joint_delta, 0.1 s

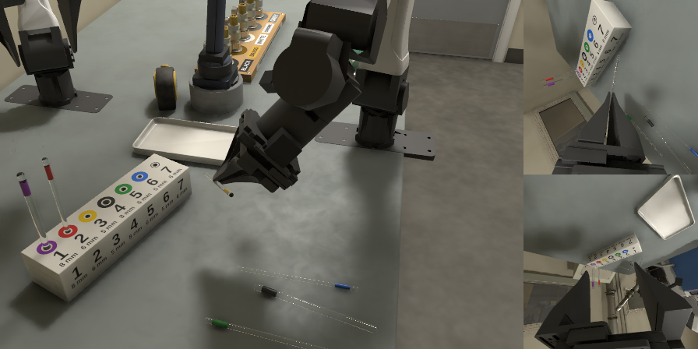R joints 34 -28 113 63 82 -14, 240 -163 190, 36 41 -84, -77 64 -1, 75. L joints 13 -6 128 24 57 34, 342 118 99, 33 -64 -70, -5 72 -69, 4. Camera 823 287 491, -77 -19 -61, -23 97 0

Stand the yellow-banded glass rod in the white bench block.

L526518475469478413496
